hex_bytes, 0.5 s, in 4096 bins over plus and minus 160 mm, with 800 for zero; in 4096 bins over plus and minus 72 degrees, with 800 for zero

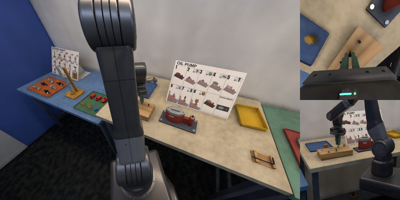R -55 534 551, 0 100 0, 30 0 -95, 9. Camera 1477, 0 70 72, 100 0 0

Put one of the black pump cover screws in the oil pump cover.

9999924AB8048016DAF10
